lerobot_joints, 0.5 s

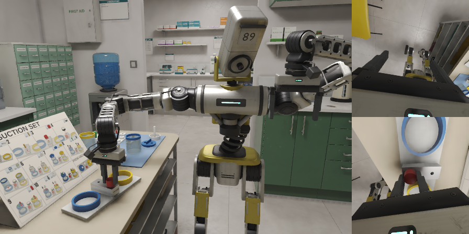R joints 54 80 -58 105 -96 88 26, 382 -418 68, 0 0 -100, -5 -100 0, 31. L joints 140 44 -108 106 128 -98 59, 360 182 333, 0 0 -100, 0 -100 0, 110. Torso joints 424. Base. Camera 1141 3 520, -94 -21 -25, -22 98 -1
{"right_j1.pos": 54.2, "right_j2.pos": 80.5, "right_j3.pos": -57.8, "right_j4.pos": 105.2, "right_j5.pos": -96.2, "right_j6.pos": 88.4, "right_j7.pos": 26.4, "right_grip.pos": 28, "left_j1.pos": 140.2, "left_j2.pos": 44.1, "left_j3.pos": -108.3, "left_j4.pos": 105.9, "left_j5.pos": 128.4, "left_j6.pos": -98.3, "left_j7.pos": 58.8, "left_grip.pos": 100, "t1.pos": 423.6, "forward.pos": 0.0, "left.pos": 0.0, "turn_left.pos": 0.0}

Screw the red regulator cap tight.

{"right_j1.pos": 52.6, "right_j2.pos": 80.3, "right_j3.pos": -55.7, "right_j4.pos": 105.3, "right_j5.pos": -96.4, "right_j6.pos": 88.9, "right_j7.pos": 86.2, "right_grip.pos": 0, "left_j1.pos": 140.2, "left_j2.pos": 44.2, "left_j3.pos": -108.3, "left_j4.pos": 105.9, "left_j5.pos": 128.4, "left_j6.pos": -98.3, "left_j7.pos": 58.8, "left_grip.pos": 100, "t1.pos": 423.7, "forward.pos": 0.2, "left.pos": 0.0, "turn_left.pos": 0.0}
